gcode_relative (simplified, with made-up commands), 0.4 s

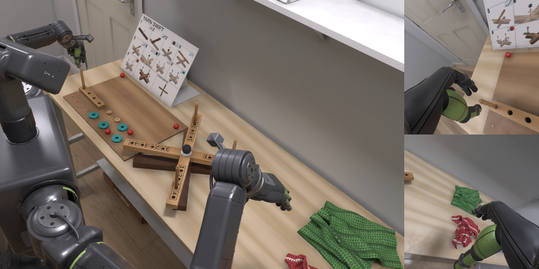R 458 -314 367, 0 0 -100, 100 0 0, 96, tips 15 -12 123, 21 106 124, 4 106 125, -13 107 122, -28 104 102. L 271 750 172, 0 0 -100, -47 -88 0, 25, tips 15 -27 125, 24 -67 126, 6 -67 125, -10 -40 66, -21 -39 59. Base. Camera 74 -659 1023, 39 63 -67, 89 -45 9

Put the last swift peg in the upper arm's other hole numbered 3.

T2 G91 G1 X-0.7 Y0.5 Z-25.2 A0.0 B0.0 C0.0 S25.6
